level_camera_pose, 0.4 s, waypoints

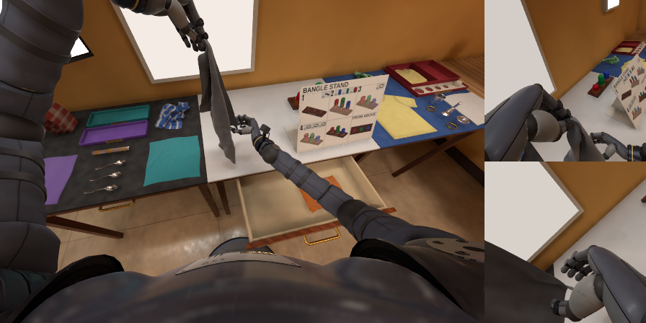R -33 501 504, -91 17 37, 38 0 93, 46, tips 15 16 125, 21 77 125, 4 77 126, -13 78 121, -28 80 109. L -97 182 453, 46 89 2, -31 18 -93, 0, tips 14 -46 123, 22 -52 126, 4 -45 125, -13 -47 122, -28 -49 109. Base. Head -3 58. Camera 1444, 0 85 53, 100 0 0
R492625376409517537538500593046t500500500i500500500m500500500r500500500l500500500 L476545363546589502469518407000t500500500i500500500m500500500r500500500l500500500 B500500500 E500500

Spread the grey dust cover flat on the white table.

R491626376409517537538500592040t500505500i500496500m500495500r500496500l500496500 Lt507462475i497525487m501511493
